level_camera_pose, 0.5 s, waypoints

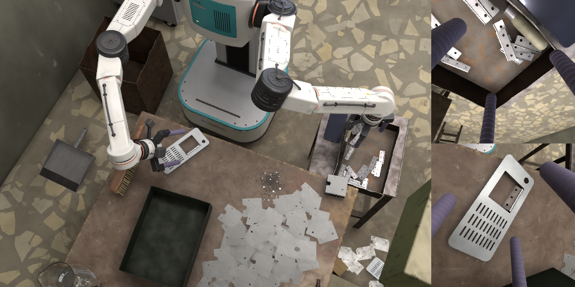R -254 1528 614, 53 74 42, 59 -67 45, 116. L 452 1645 696, 0 100 0, -53 0 85, 116. Camera 2361, -6 93 37, 100 7 0
R437882403553574542559433545116 L613911424500600500447500585116

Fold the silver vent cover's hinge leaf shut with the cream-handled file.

R437883403552575541559434546116
